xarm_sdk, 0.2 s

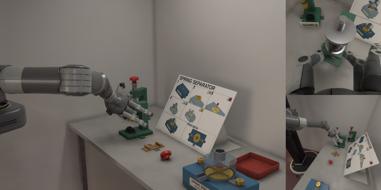R 670 -140 919, 68 2 -73, 5 -100 3, 33, tips 0 -29 176, 30 118 163, 0 27 178, -30 121 159. Base. Camera -626 -1369 1528, 72 64 -27, 65 -76 -3
arm.set_servo_cartesian([669.6, -139.5, 918.6, 177.8, -42.7, 4.5])
arm.set_gripper_position(183)
arm.move_thumb(0.0, -29.3, 176.1)
arm.move_index(30.3, 117.6, 163.2)
arm.move_middle(0.0, 26.7, 177.7)
arm.move_ring(-30.3, 121.5, 159.2)
base.move(0.0, 0.0, 0.0)

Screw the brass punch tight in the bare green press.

arm.set_servo_cartesian([670.3, -138.5, 918.3, 177.3, -42.7, -9.0])
arm.set_gripper_position(181)
arm.move_thumb(0.0, -29.4, 176.0)
arm.move_index(30.3, 125.9, 155.8)
arm.move_middle(0.0, 26.5, 177.6)
arm.move_ring(-30.3, 124.4, 156.9)
base.move(-0.1, 0.0, 0.0)
